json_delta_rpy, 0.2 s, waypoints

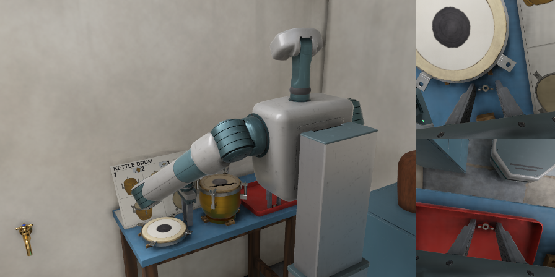R 486 -266 22, 0 0 -100, 2 100 0, 46. L 589 165 18, 0 1 -100, 100 -9 0, 46. Base. Camera -806 794 950, 83 -45 -33, -48 -88 -3

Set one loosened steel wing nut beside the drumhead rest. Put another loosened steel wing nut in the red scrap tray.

{"right": {"position": {"x": 0.2, "y": 0.1, "z": 0.6}, "rotation": {"roll": -0.2, "pitch": 0.0, "yaw": 0.1}}, "left": {"position": {"x": -0.2, "y": -0.3, "z": 0.4}, "rotation": {"roll": 0.0, "pitch": -0.1, "yaw": -0.1}}, "base": {"forward": 0.3, "left": -0.7, "turn_left": 0.0}}
